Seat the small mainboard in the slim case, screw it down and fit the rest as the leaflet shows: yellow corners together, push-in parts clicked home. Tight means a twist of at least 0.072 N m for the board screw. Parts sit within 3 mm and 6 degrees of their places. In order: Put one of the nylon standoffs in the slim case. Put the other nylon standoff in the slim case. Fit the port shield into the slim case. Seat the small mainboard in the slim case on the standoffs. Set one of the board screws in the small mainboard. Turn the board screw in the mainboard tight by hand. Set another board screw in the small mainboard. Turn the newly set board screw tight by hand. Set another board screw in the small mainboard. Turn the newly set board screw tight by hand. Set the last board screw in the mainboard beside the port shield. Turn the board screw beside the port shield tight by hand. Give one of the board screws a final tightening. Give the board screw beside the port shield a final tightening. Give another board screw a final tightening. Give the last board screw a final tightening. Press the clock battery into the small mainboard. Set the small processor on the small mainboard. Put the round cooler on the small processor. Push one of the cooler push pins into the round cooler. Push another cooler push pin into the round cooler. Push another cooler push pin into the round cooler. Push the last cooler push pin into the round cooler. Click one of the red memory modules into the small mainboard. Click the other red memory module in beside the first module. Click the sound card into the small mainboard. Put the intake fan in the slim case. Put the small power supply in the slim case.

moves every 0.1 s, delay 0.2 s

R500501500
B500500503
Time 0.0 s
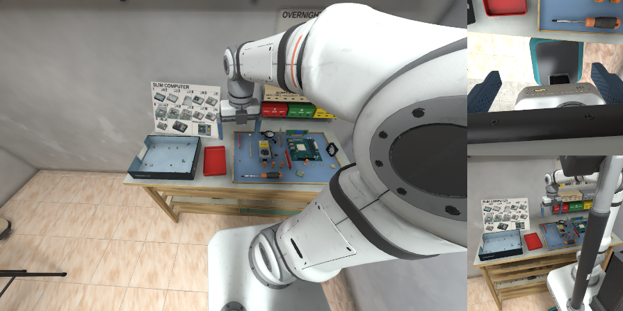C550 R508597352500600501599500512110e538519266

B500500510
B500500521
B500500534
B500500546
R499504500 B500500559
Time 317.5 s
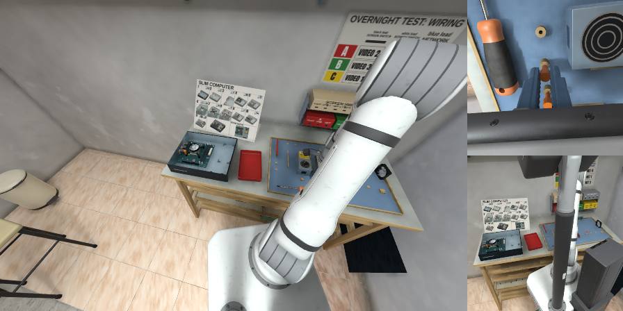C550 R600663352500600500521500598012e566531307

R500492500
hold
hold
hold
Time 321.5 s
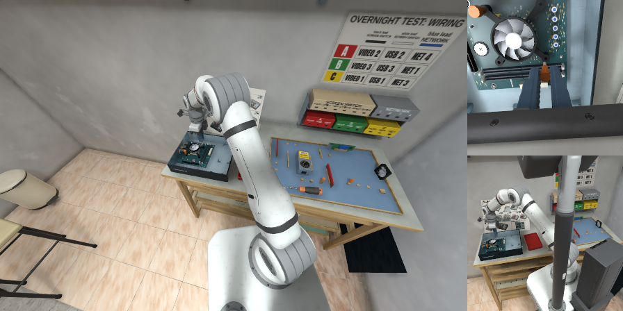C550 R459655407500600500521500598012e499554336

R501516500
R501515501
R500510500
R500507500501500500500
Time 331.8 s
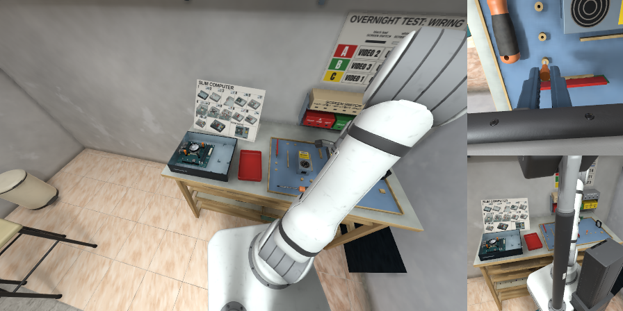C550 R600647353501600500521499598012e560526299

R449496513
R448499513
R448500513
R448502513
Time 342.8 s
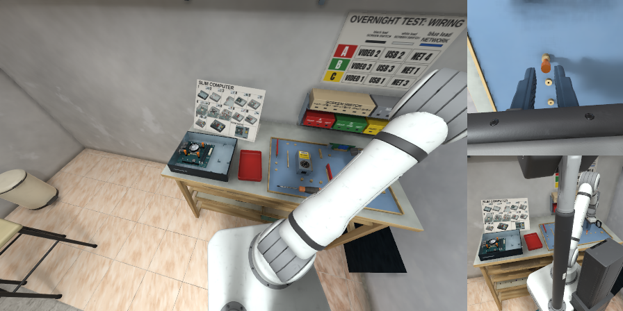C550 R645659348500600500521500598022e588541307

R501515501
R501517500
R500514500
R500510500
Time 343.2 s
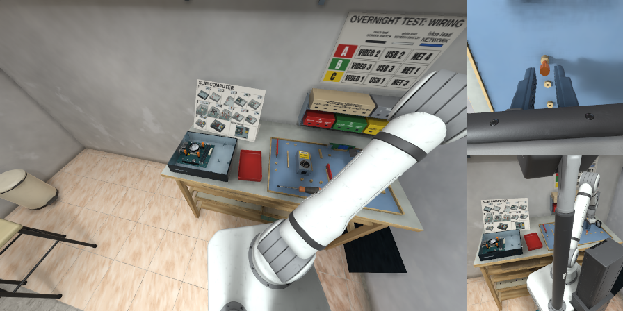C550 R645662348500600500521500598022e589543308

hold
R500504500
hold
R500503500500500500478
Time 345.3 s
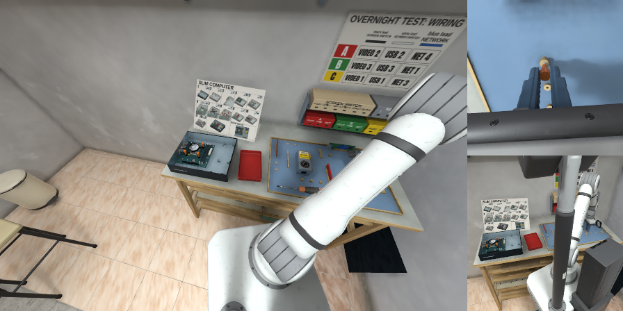C550 R645661348500600500521500598012e588542307

hold
hold
hold
R496494501
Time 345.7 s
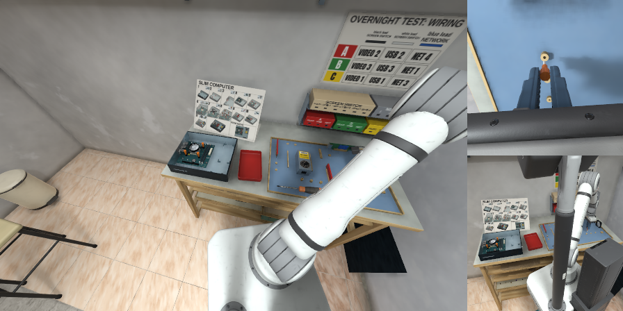C550 R645657348500600500521500598012e587540306

R489484503
R476479507
R463481511
R454487515
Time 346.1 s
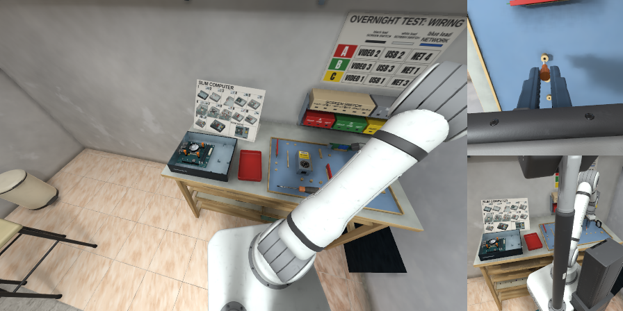C550 R640650350500600500521500598012e581536305

R449492516
R448496516
R448498516
R447500516
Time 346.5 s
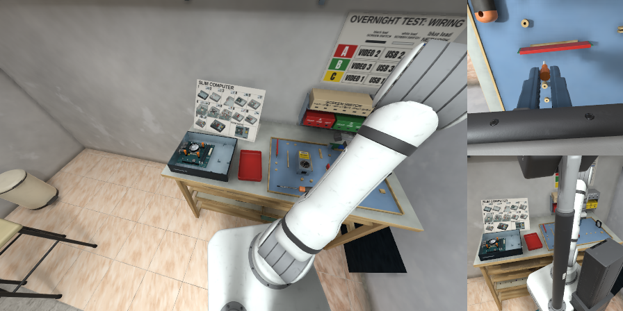C550 R616644357501600500521500598012e568530303

R447502516
R447503517
R447504517
R447504517
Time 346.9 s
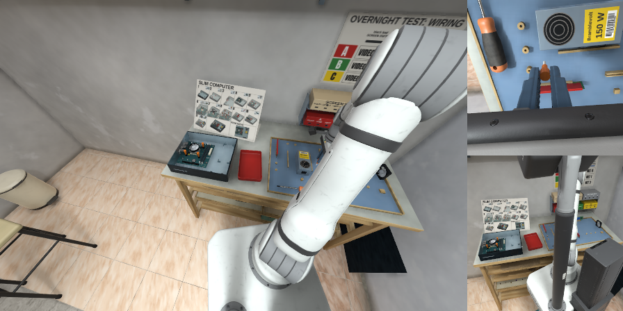C550 R593643364501600500521500598012e557527303

R447504516
R447504517
R447504517
R447504517
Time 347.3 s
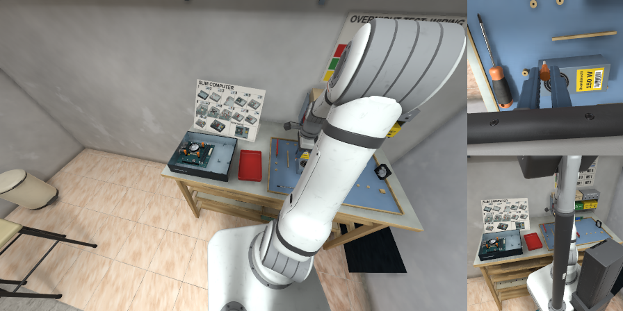C550 R573643371500600500521500598012e549526304

R448504517
R448504517500500500500
R447504517
R446504517
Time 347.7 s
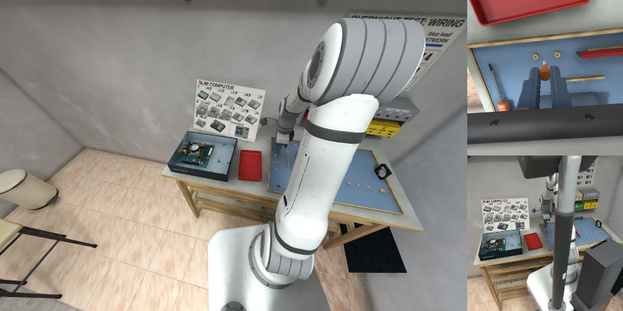C550 R550643378501600500521500598012e541526307

R447505517
R447505518
R447504518
R447504517
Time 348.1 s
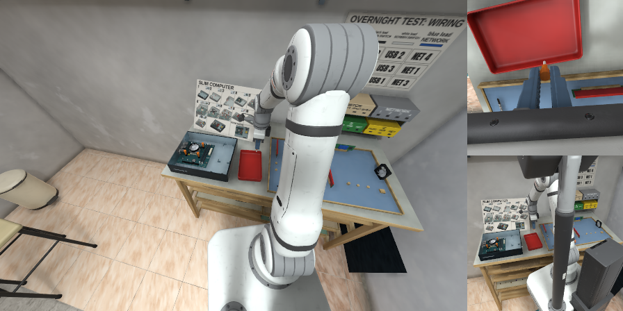C550 R527643385501600500521500598012e533528312

R447504517
R447504517
R447504517
R448504517
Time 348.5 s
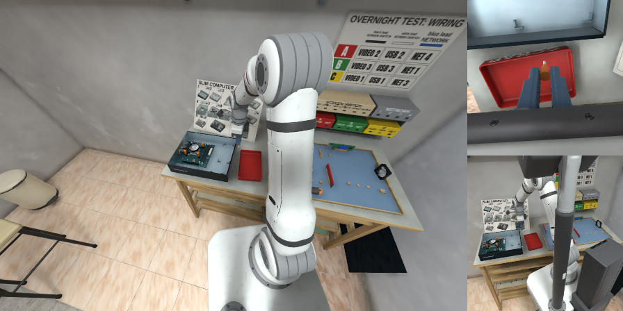C550 R501643393501600500521500598012e524532319

R448505517
R447505517
R447504517
R447504517
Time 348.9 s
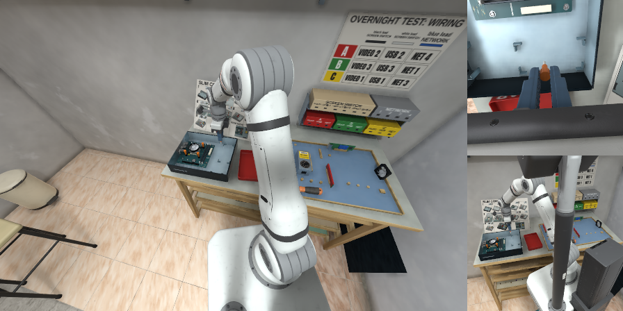C550 R481644399501600500521500598012e513539326

R447505516
R447508516
R449511516501500500500
R455519515
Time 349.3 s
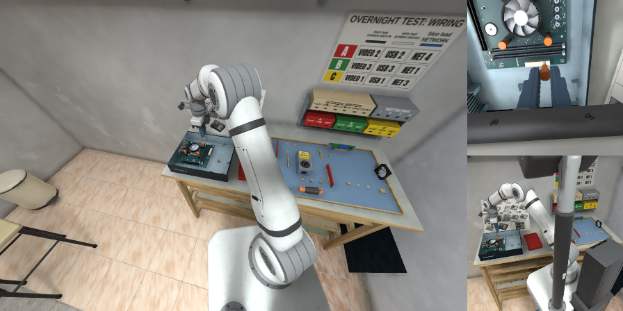C550 R458644406500600499521500598012e501550333

R462526512
R476528507
R489524503
R497515501
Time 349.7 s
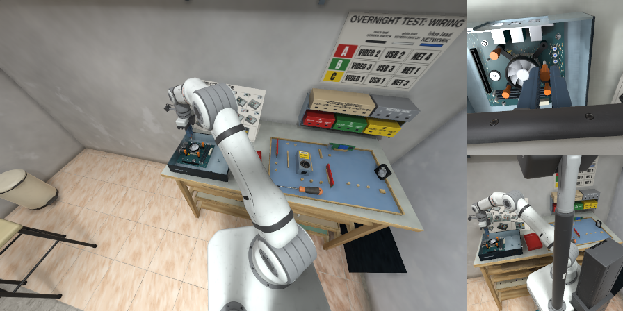C550 R442652411501600500521500598012e491563339

hold
hold
hold
hold
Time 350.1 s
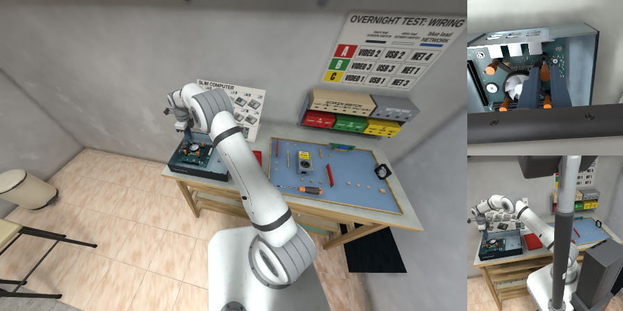C550 R441655412500600500521500598012e490565340

hold
R501510499
R501516498
R500515499
R500510500
R500507500
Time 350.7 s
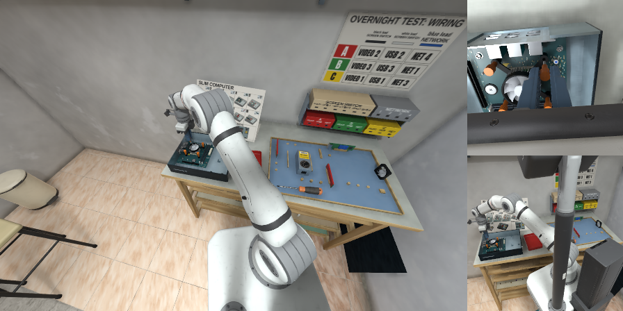C550 R441659411500600500521500598012e489566340

R500507500
R500506500
hold
hold
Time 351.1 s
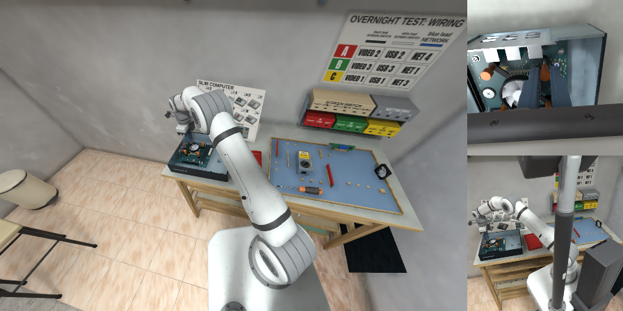C550 R441660411500600500521500598012e489566340

hold
hold
R500507500
R500510500
R500511500
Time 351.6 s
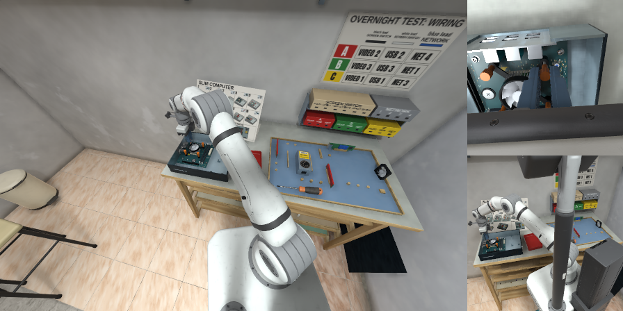C550 R441661411500600500521500598012e489566341

R500510499
R500509499
R500509500
R500509500
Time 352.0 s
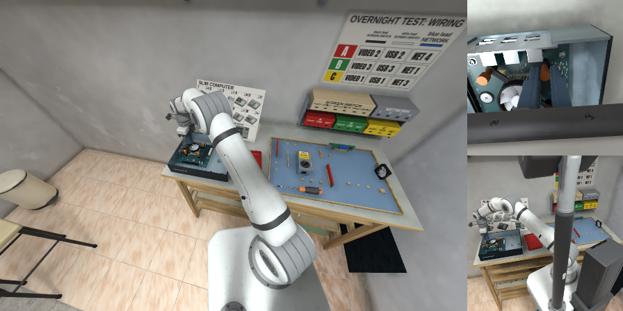C550 R441663411500600500521500598012e489567341

R500510501
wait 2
R500508501
R500505501
R500504501
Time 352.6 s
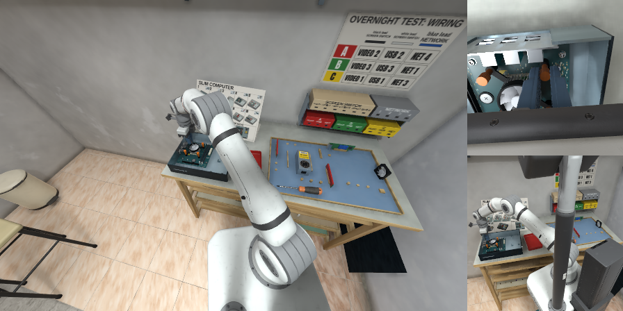C550 R441663411500600500521500598012e488568342

R500502500
hold
hold
hold
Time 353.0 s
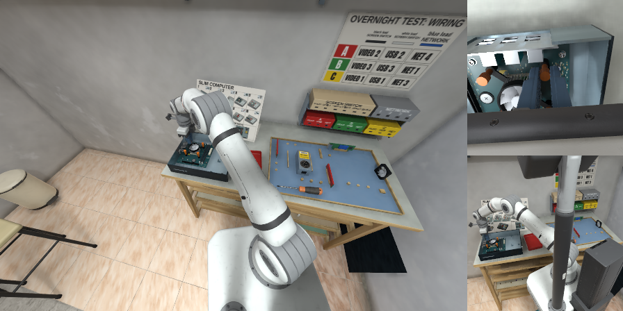C550 R441663411500600500521500598012e489567341

R500502501500500500514
R500502501500500500507
hold
hold
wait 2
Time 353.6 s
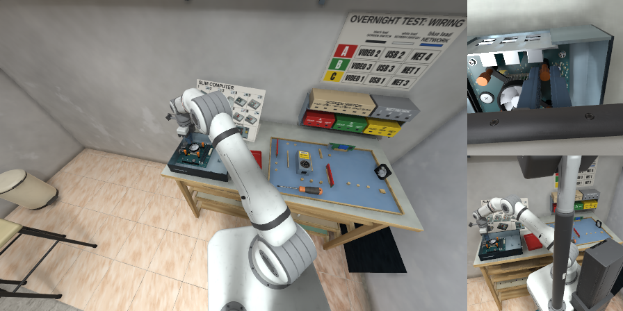C550 R441663411501600500521500598012e489567341

hold
hold
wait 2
R506495499500501500500
R515486498500502500503
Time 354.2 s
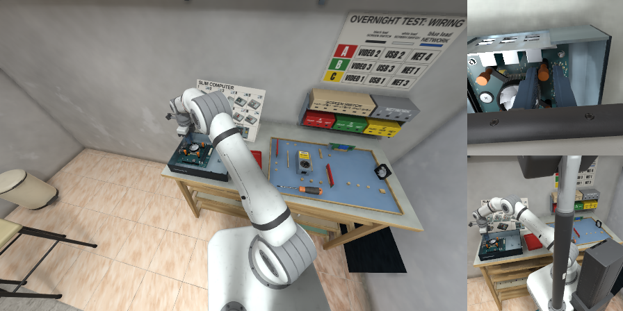C550 R441663411500600500521500598019e489567341

R530483498500508500500
R543486497500514500500
R552491497500517500500
R555495496500518500500
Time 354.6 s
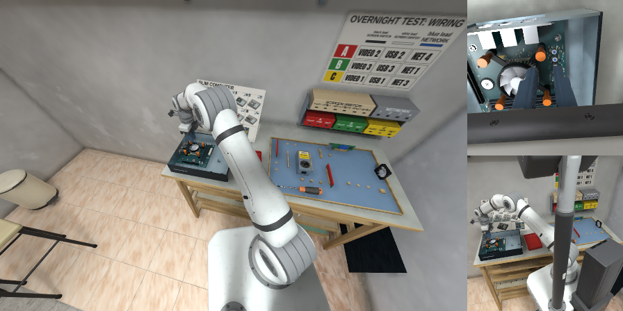C550 R450656411500600500530500596022e496558338

R556498497500519500500
R556500497500520500500
R556501496499522500500
R556502496499523499500
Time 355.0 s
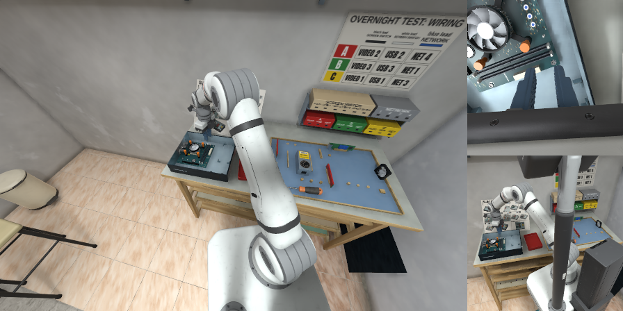C550 R477653409500600501558500582022e509548335

R556503497500523499500
R556504497500523499500
R556504496500524500500
R556504496500524500500
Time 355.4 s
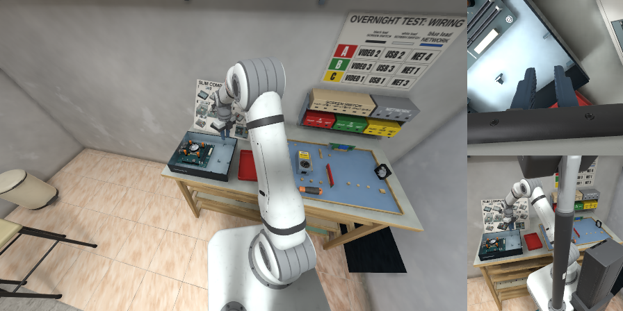C550 R498652408500600500580500561022e521543333

R556503496500524499500
R556503497500523499500
R556504497500521500500
R556505496500520500500
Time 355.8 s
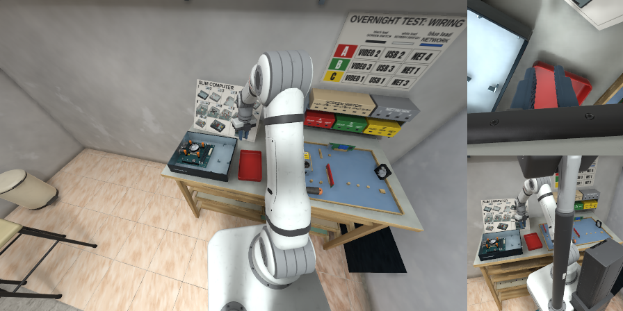C550 R523652407500600500596500528022e532540331

R556506497500519499500
R555507497500518499500
R553509497500517499500
R548510497500516500500
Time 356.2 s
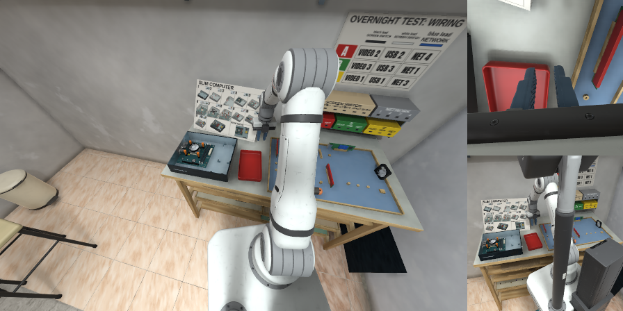C550 R547653405500600500600500499022e543540331

R536512498500510500500
R523513499
R511510499
hold
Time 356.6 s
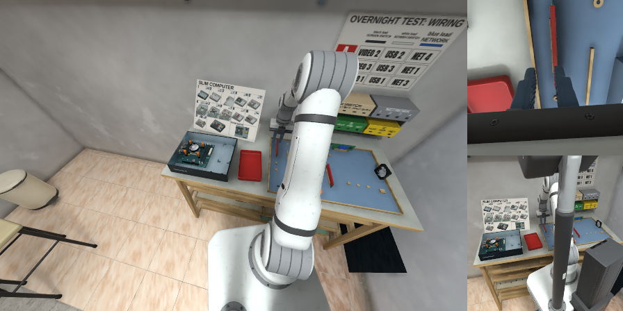C550 R565656404499600500598501480022e550542332

hold
hold
hold
hold
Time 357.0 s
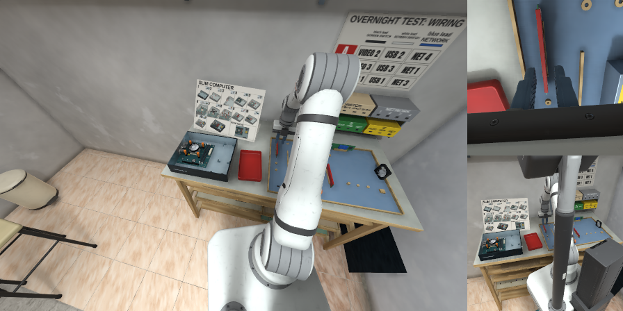C550 R567657404500600500598500480022e551542332

R500511504500500500492
R500518507
R500524505
R500524502
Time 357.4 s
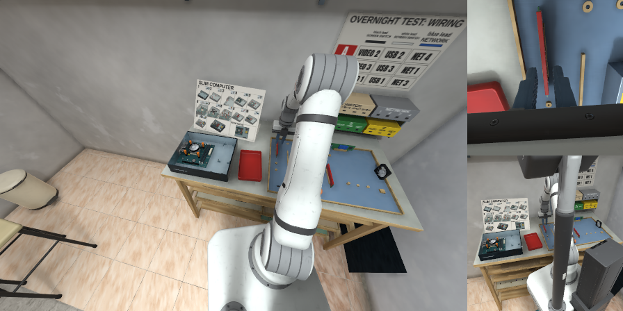C550 R567660406500600500598500480014e551544335

R500522499
R500518500
R500512500
hold
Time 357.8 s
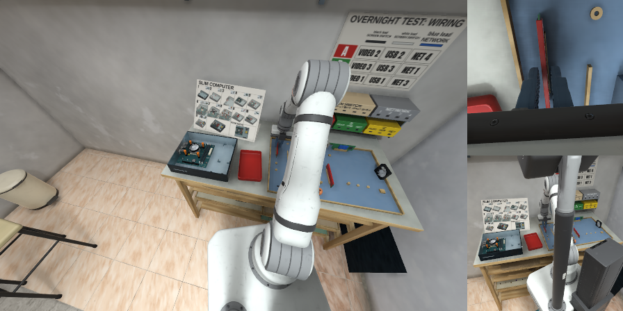C550 R567668406500600500598500480014e552548338

hold
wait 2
R500504499500500500486
hold
hold
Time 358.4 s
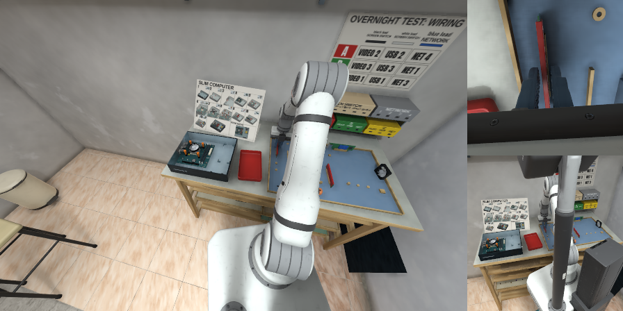C550 R567668406500600500598500480014e552548339

hold
hold
hold
R500498500
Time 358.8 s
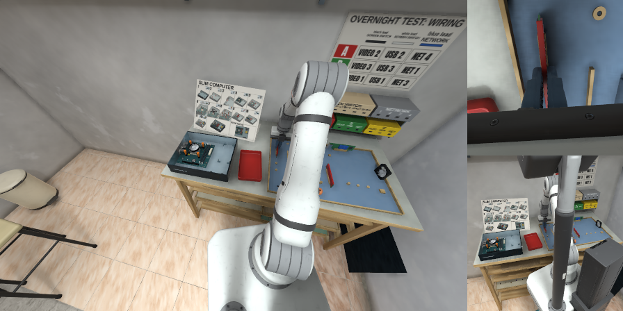C550 R567668406500600500598500481005e552548339

R500492500
R500486500
R500486500
R500491500
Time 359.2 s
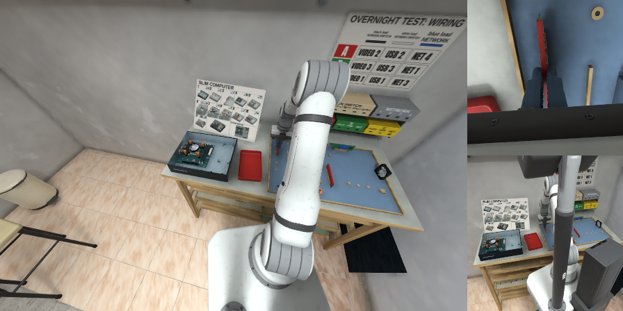C550 R567664406500600500598500480005e552546337

hold
hold
hold
R496494500
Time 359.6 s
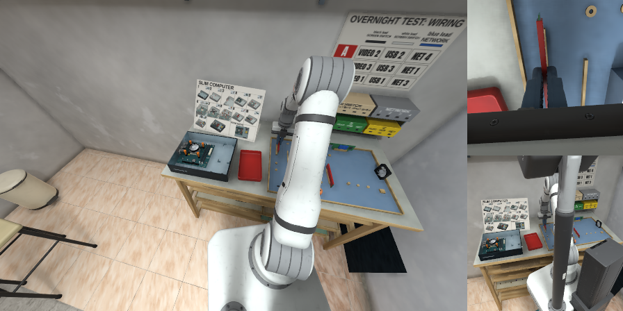C550 R567661406500600500598500480005e551545335

R490484499
R476480498
R463482496
R453486496
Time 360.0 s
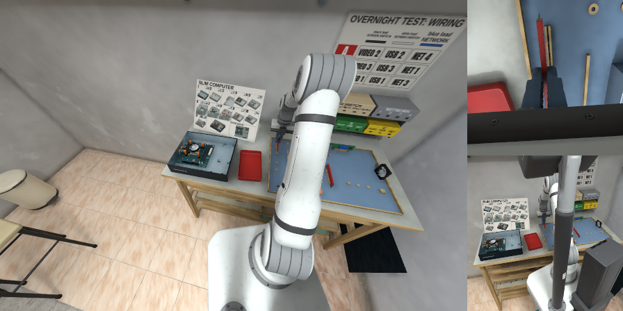C550 R562654406500600500598500480005e548541332

R449491495500501500500
R447495494
R446498494
R446501495
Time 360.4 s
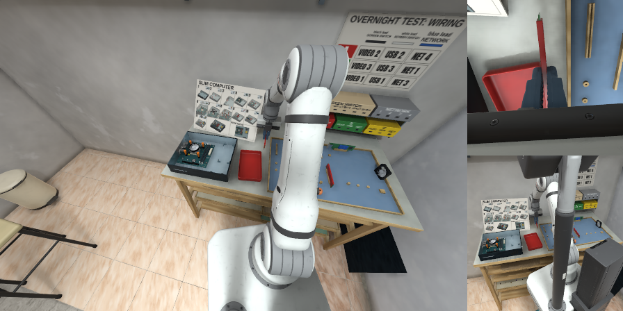C550 R538648403501600501598500479005e538537327

R447502496
R446503495
R446503495
R446504495
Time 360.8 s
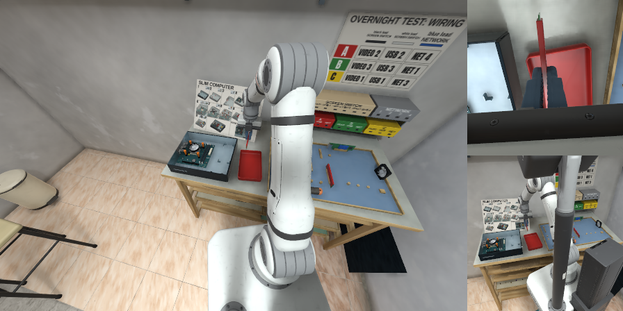C550 R517647401500600500598500479005e528536326

R446504495
R447506495
R447507495500501500500
R447508495
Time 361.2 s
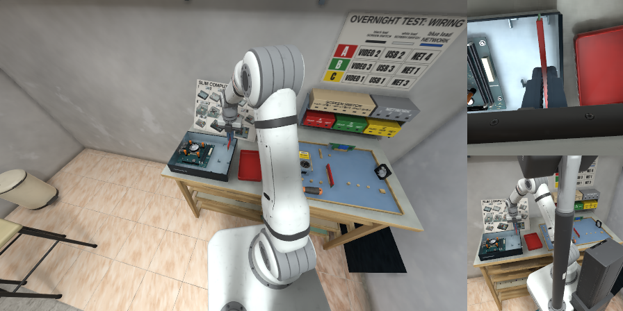C550 R494648399500600500598500480005e518538326

R447509495
R450513495
R456516496
R469518497
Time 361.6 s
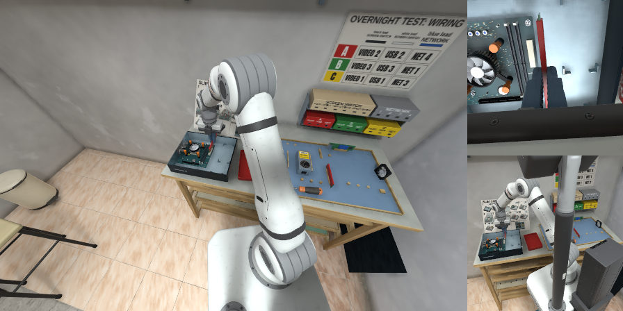C550 R471650397501600500598499479005e507543327

R483518498
R493513499
hold
hold
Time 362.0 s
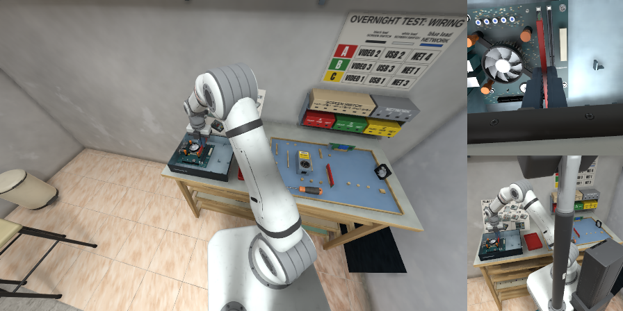C550 R462656396500600500598500479005e501547329

hold
hold
hold
R501503500
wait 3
R499510500
R499517500
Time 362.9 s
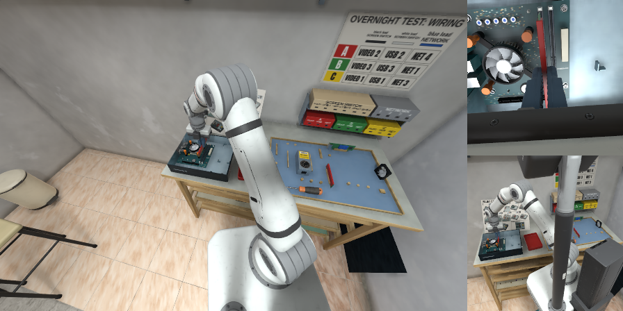C550 R462655396500600500598500479005e502547329

R500519500
R500517500
R500513499
R500511499
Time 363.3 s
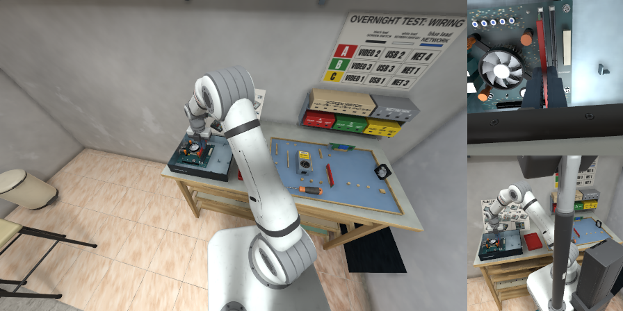C550 R462660396500600500598500479005e500549331

R500509500
R500509500
R500510501
R501511501
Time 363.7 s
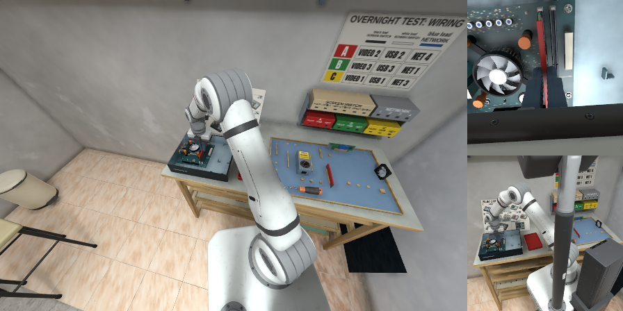C550 R461663396500600500598500479005e500550332

R501511501
R501512501
R501513501
R501514501
